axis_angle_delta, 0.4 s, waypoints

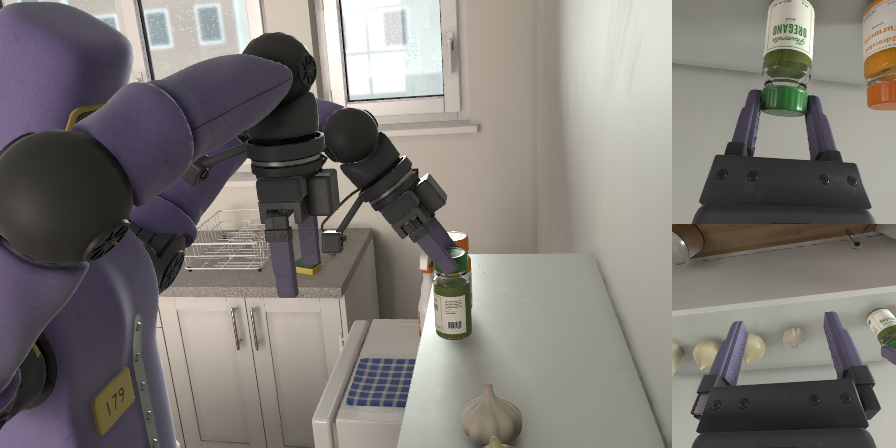R 275 23 1584, 0 0 -100, 0 100 0, 68. L 398 199 1525, 58 0 -82, 0 100 0, 38. Camera 457 -526 1809, -24 92 -31, 97 22 -9

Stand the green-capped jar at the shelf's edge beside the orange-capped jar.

right position: 0.3 0.0 -0.1
left position: -0.1 -0.1 -1.8; rotation: -0.75 0.59 0.32 0.2; gripper: 6.8
